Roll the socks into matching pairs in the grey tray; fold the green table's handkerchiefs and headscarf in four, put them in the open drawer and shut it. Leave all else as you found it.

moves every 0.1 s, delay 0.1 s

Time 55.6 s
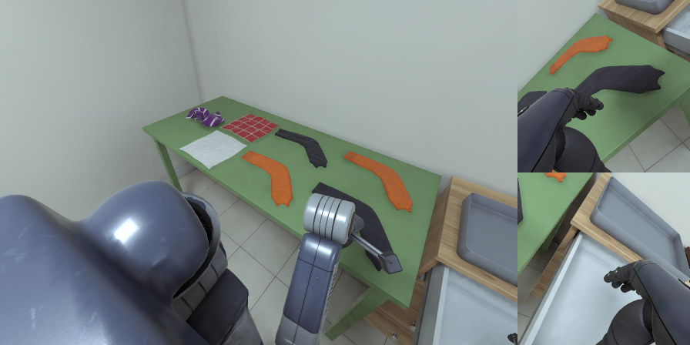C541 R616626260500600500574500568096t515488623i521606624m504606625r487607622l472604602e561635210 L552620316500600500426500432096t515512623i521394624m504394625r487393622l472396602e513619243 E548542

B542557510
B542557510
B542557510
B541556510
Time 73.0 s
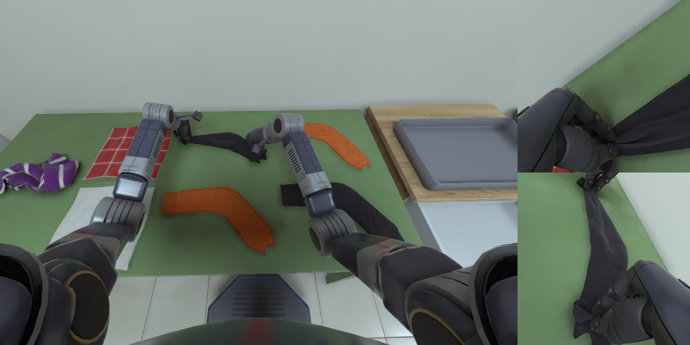C555 R497650373500600500427500569000t515535626i519549625m504550626r488547621l473549609e544620288 L428650394500600499514499401000t516464625i522450626m504450625r488453622l473451609e421610292 E500556

hold
hold
Rm502491495
R501497499 L500497499
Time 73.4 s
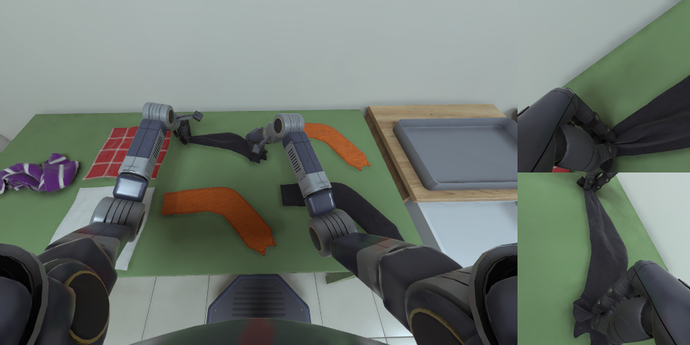C555 R497650373500600500427500569000t515536626i521549625m503548625r488547621l473549609e544620288 L428650394500600499514499401000t515464625i520450626m504450625r488453622l473451609e421610292 E500556

R500488498 L500489498
R500481498 L501481497i498521490
R500477497 L503476496
R501476497 L505475495e495494504
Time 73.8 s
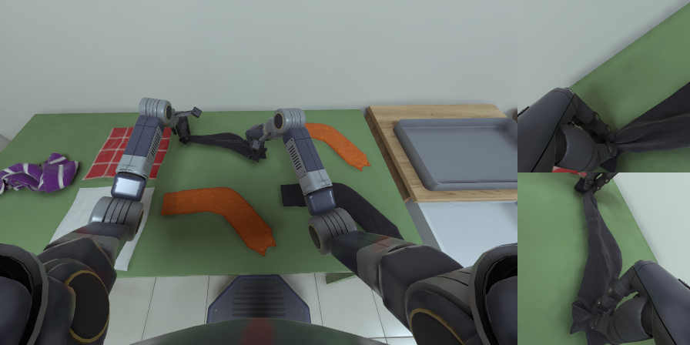C555 R497644372500600500427500569000t516536626i521549625m508549626r488547621l473549609e544619289 L428644393500600499514499401000t515463625i521450626m504450625r488453622l473451609e421610291 E500556

R501476497 L506475495e495494504
R501478496 L507478495m500509495e498495504
R501483495 L508482494
R502486494 L510485493
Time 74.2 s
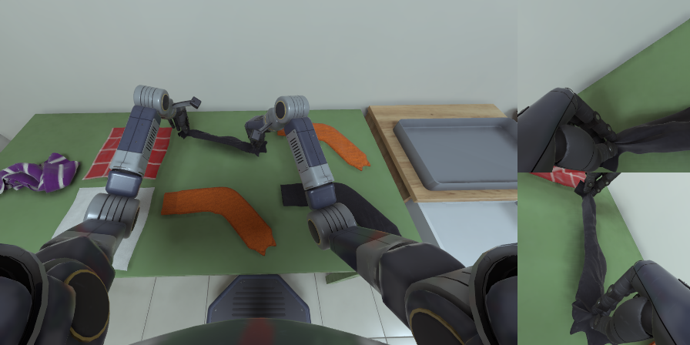C555 R497634371500600500427500569000t516536626i521549625m508549626r488547621l473549609e544617291 L431634391500600500514500401000t516463625i522450626m503451625r488453622l473451609e419608292 E500556

R505487493 L512487492500501500500m502508496
R510489491500501500500 L516489490t504463482
R515490488500502500500 L520490488500501500500
R520490485 L523490486500502500500
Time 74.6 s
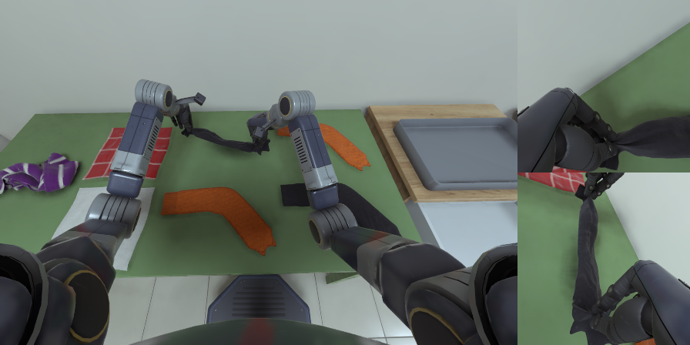C555 R500629368500600500428500569000t516536626i521549625m508549626r488547621l473549609e544617291 L437629388500600500513500401000t516463625i522449626m504451625r488453622l473451609e420608292 E500556

R524491483500501500500 L526490485t504463481m500509495
R527491481500501500500 L528490484500501500500
R530492480499501500500 L531491483500501500500
R532492479499501500500 L533492483500502500500i496522489
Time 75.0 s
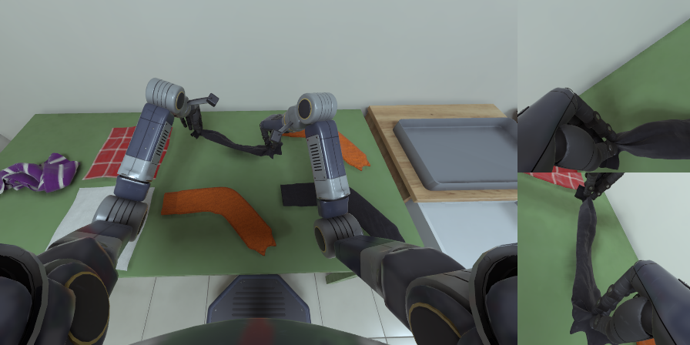C555 R511625361500600500429500571000t516536625i521549625m508549626r488547621l473549609e548621287 L448625381500600500511500401000t516463625i522449626m502452624r488453622l473451609e422610292 E500556

R534493478500501500500 L533493482e507500503
R535495478500501500500 L534494482500501500500m503508496
R535496479499501500500 L534495482500502500500
R534496479499502499500 L534496482
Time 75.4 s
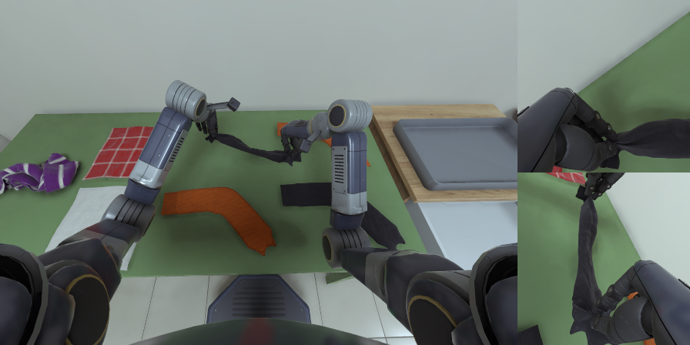C555 R526622352499600500431499572000t516536625i521549625m508549626r488547621l473549609e552624281 L463622374500600500509500400000t516462625i522449626m505452625r488453622l473451609e426611293 E500556

R532497480 L533498483499501500500
R530499482500501500500 L531499484499502500500
R528500483500501500500 L529499485
R527499483 L528499485500501500500
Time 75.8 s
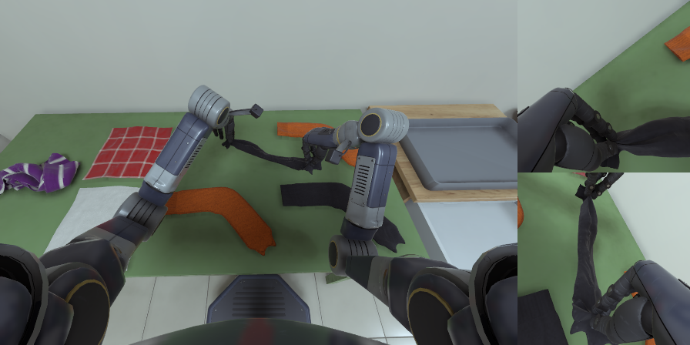C555 R541622344500600500432500574000t516536625i521549625m508549626r488547621l473549609e556627276 L478621367500600499506499400000t517462625i523449626m507451625r488453622l473451609e432612294 E500556

R527499483499501500500 L529500485500501500500
R527500484499502500500 L529500485500501500500e511498505
R526500484 L528499486500501500500
R526500485500501500500 L527499487500502500500
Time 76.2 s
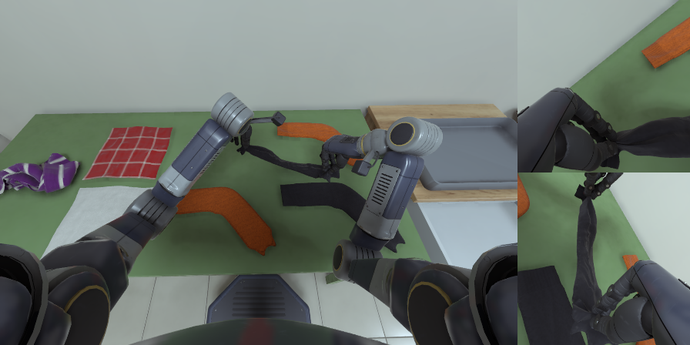C555 R553622337500600500434500575000t516536625i521549625m508549626r488547621l473549609e558628273 L491621361500600500505500400000t517462625i523449626m507451625r488453622l473451609e437612296 E500556

R526501485e510501493 L526500487
R524500486500501499500e519501490 L525501487500501499500
R524500486e523501488 L525501487
R523501486500501500500e521501487 L525501487500501500500
